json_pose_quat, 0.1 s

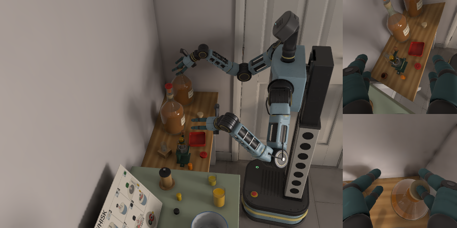R 696 -175 297, 80 -1 -61, 2 -100 4, 67, tips 19 -41 131, 19 41 131, -19 41 131, -19 -42 131. L 398 356 326, 58 -53 -62, -81 -47 -36, 112, tips 19 66 131, 19 -66 131, -19 -66 131, -19 66 131. Base. Camera 132 1467 1364, 28 -72 -64, -95 -28 -11
{"right": {"position": [0.696, -0.175, 0.297], "rotation": [0.013, 0.896, 0.015, 0.444], "gripper": 0.067, "thumb": [0.019, -0.041, 0.131], "index": [0.019, 0.041, 0.131], "middle": [-0.019, 0.041, 0.131], "ring": [-0.019, -0.042, 0.131]}, "left": {"position": [0.398, 0.356, 0.326], "rotation": [0.058, 0.740, -0.512, 0.432], "gripper": 0.112, "thumb": [0.019, 0.066, 0.131], "index": [0.019, -0.066, 0.131], "middle": [-0.019, -0.066, 0.131], "ring": [-0.019, 0.066, 0.131]}, "base": [0.000, 0.000, 0.000]}

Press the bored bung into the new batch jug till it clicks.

{"right": {"position": [0.693, -0.175, 0.302], "rotation": [-0.004, 0.898, 0.010, 0.439], "thumb": [0.019, -0.042, 0.131], "middle": [-0.019, 0.043, 0.132]}, "left": {"position": [0.402, 0.355, 0.325], "rotation": [0.058, 0.741, -0.513, 0.431]}}
